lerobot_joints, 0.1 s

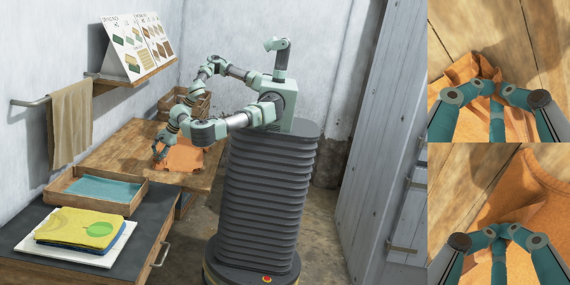R joints 103 25 -116 114 -137 76 66, 536 -87 894, 44 4 -90, -89 -16 -44, 0, tips 0 -5 147, 5 4 148, -10 6 147. L joints 74 49 -84 115 -152 95 47, 531 235 849, 38 0 -92, 91 15 38, 3, tips 0 5 147, 10 -7 146, -8 -7 147. Torso joints 329. Base. Camera 106 1920 1593, 9 -93 -35, -98 -14 11
{"right_j1.pos": 103.2, "right_j2.pos": 25.3, "right_j3.pos": -116.3, "right_j4.pos": 113.7, "right_j5.pos": -137.1, "right_j6.pos": 76.4, "right_j7.pos": 66.0, "right_grip.pos": 0, "right_thumb_x.pos": 0.0, "right_thumb_y.pos": -4.6, "right_thumb_z.pos": 147.4, "right_index_x.pos": 5.3, "right_index_y.pos": 3.8, "right_index_z.pos": 147.7, "right_middle_x.pos": -10.0, "right_middle_y.pos": 6.3, "right_middle_z.pos": 147.0, "left_j1.pos": 73.8, "left_j2.pos": 49.1, "left_j3.pos": -84.0, "left_j4.pos": 114.5, "left_j5.pos": -151.8, "left_j6.pos": 95.3, "left_j7.pos": 47.4, "left_grip.pos": 2, "left_thumb_x.pos": 0.0, "left_thumb_y.pos": 4.9, "left_thumb_z.pos": 146.7, "left_index_x.pos": 9.8, "left_index_y.pos": -7.4, "left_index_z.pos": 146.2, "left_middle_x.pos": -8.0, "left_middle_y.pos": -7.3, "left_middle_z.pos": 147.4, "t1.pos": 329.1, "forward.pos": 0.0, "left.pos": 0.0, "turn_left.pos": 0.0}

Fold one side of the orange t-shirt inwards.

{"right_j1.pos": 104.4, "right_j2.pos": 24.5, "right_j3.pos": -115.1, "right_j4.pos": 109.0, "right_j5.pos": -133.3, "right_j6.pos": 75.6, "right_j7.pos": 61.5, "right_grip.pos": 27, "right_thumb_x.pos": 0.0, "right_thumb_y.pos": 24.0, "right_thumb_z.pos": 127.0, "right_index_x.pos": -27.4, "right_index_y.pos": -15.9, "right_index_z.pos": 116.3, "right_middle_x.pos": 22.4, "right_middle_y.pos": -13.2, "right_middle_z.pos": 118.4, "left_j1.pos": 75.2, "left_j2.pos": 47.7, "left_j3.pos": -83.5, "left_j4.pos": 109.8, "left_j5.pos": -147.7, "left_j6.pos": 95.5, "left_j7.pos": 43.5, "left_grip.pos": 23, "left_thumb_x.pos": 0.0, "left_thumb_y.pos": -22.1, "left_thumb_z.pos": 127.3, "left_index_x.pos": -20.7, "left_index_y.pos": 12.0, "left_index_z.pos": 120.3, "left_middle_x.pos": 24.2, "left_middle_y.pos": 14.3, "left_middle_z.pos": 118.5, "t1.pos": 329.1, "forward.pos": 0.0, "left.pos": 0.2, "turn_left.pos": 0.0}
